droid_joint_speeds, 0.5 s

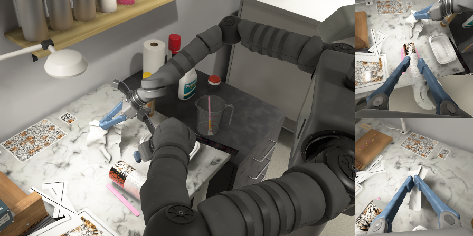R joints 89 22 -118 79 -144 35 60, 743 -48 172, 66 30 -69, 41 -91 0, 1. L joints 112 54 -121 132 -135 51 -139, 501 129 287, 49 -38 -79, -61 -79 0, 22. Camera 201 778 1047, 23 -72 -65, -93 -35 6

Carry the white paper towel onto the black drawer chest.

[0.07, -0.11, 0.06, 0.10, -0.10, 0.31, 0.11, 1.00, 0.00, 0.00, 0.00, 0.00, 0.00, 0.00, 0.00, 0.82]
